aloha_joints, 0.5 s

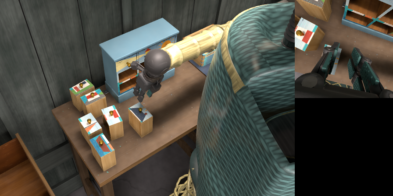R joints 64 3 88 125 47 103 91, 410 246 975, 31 14 -94, 40 -92 -1, 33. Torso joints 788. Camera -401 429 1899, 64 -16 -75, -23 -97 0
[1.121, 0.058, 1.544, 2.173, 0.813, 1.792, 1.596, 0.29, 0.788]

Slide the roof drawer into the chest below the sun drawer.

[1.225, -0.016, 1.518, 2.034, 1.233, 1.687, 1.631, 0.29, 0.787]
